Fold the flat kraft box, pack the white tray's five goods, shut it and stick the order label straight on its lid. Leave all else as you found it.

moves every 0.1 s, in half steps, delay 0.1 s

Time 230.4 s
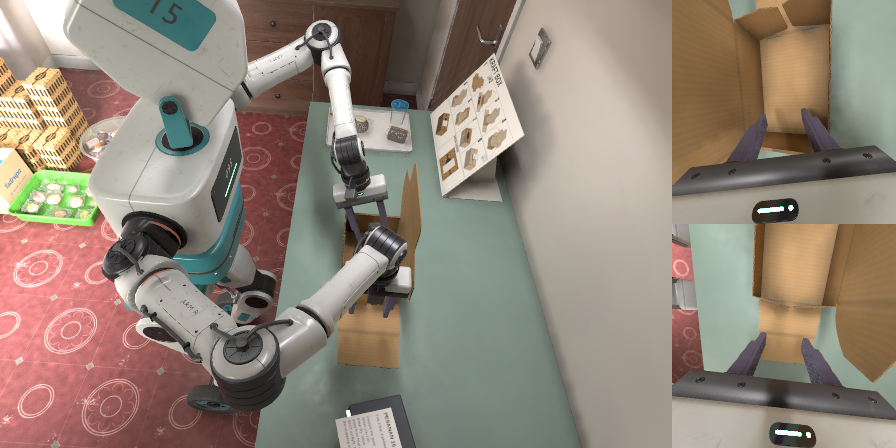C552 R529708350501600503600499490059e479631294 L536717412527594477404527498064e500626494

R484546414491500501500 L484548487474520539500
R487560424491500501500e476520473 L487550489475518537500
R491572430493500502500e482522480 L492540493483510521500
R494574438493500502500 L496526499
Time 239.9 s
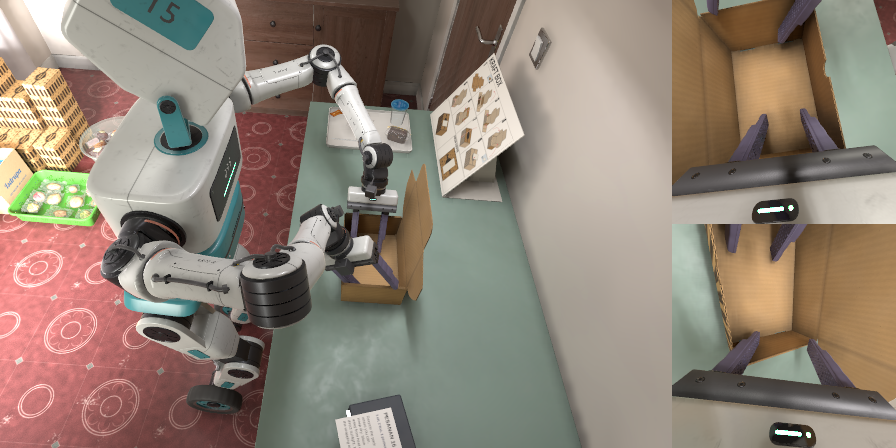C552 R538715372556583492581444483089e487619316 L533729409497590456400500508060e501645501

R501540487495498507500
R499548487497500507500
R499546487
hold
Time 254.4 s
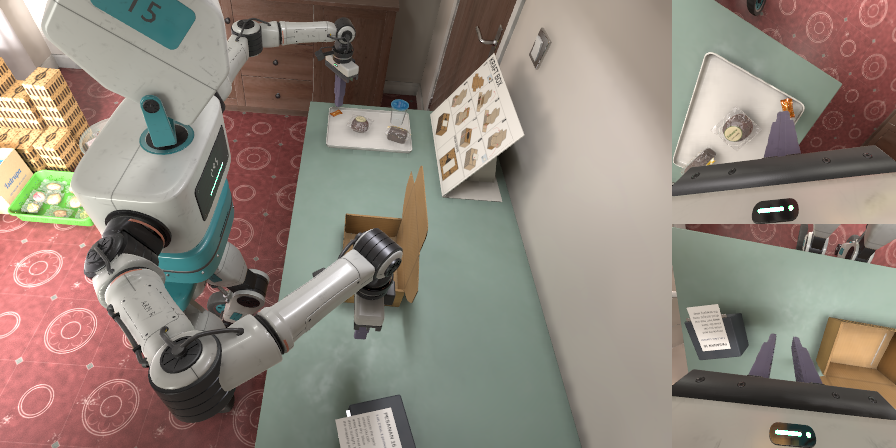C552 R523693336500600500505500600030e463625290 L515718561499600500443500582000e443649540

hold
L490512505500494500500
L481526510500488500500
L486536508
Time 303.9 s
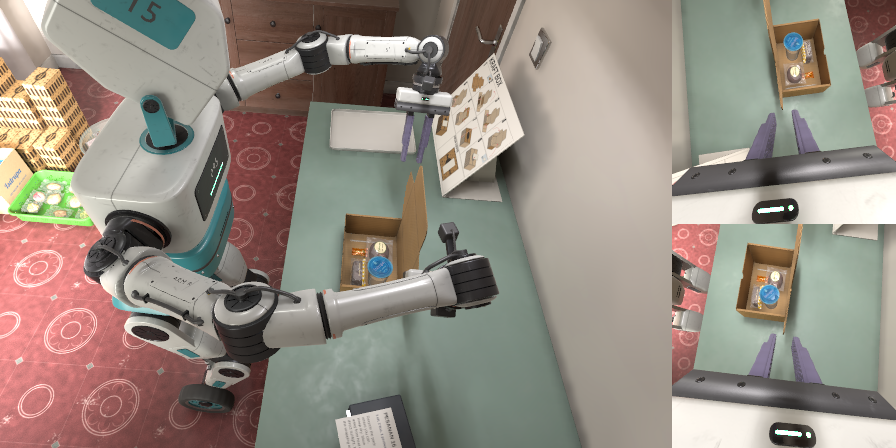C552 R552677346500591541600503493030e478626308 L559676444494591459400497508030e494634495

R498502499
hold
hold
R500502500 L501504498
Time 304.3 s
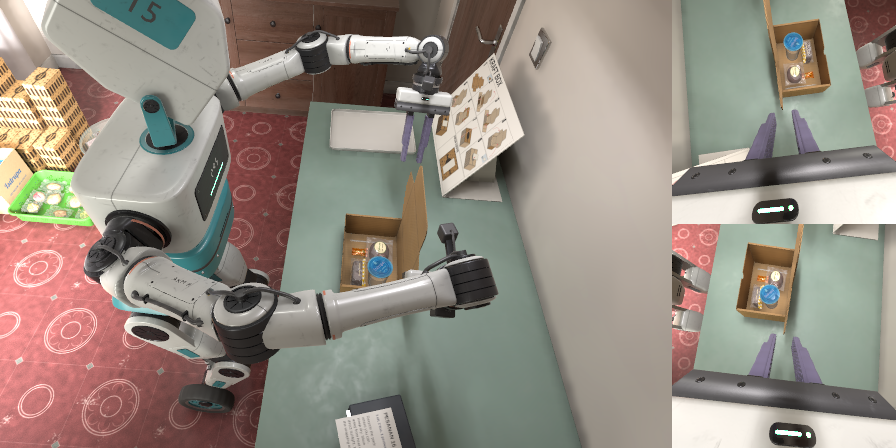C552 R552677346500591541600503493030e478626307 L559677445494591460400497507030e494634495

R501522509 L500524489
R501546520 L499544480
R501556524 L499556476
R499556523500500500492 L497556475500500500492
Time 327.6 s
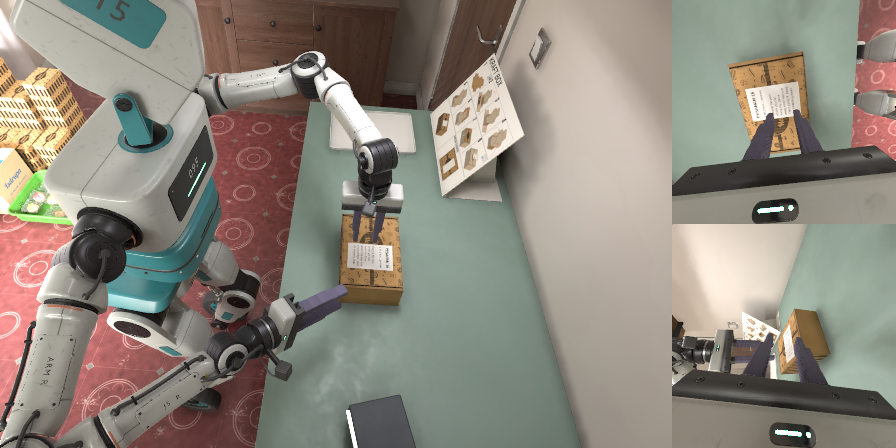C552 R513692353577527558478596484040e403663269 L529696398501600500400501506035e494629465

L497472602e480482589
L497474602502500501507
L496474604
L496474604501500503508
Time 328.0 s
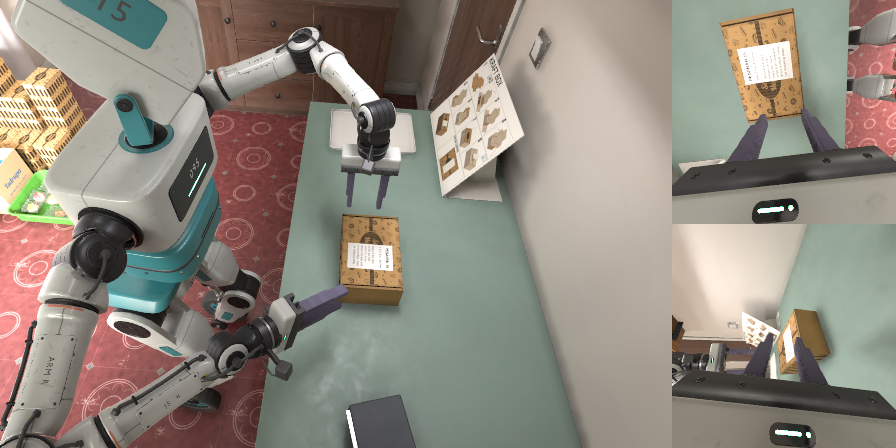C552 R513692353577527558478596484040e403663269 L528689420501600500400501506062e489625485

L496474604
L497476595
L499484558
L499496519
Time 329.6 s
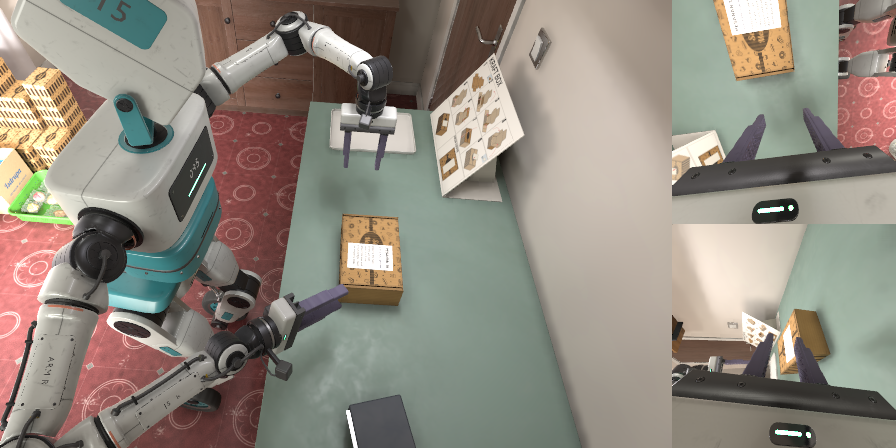C552 R513692353577527558478596484040e403663269 L527683445500600500400500506070e481626504

done
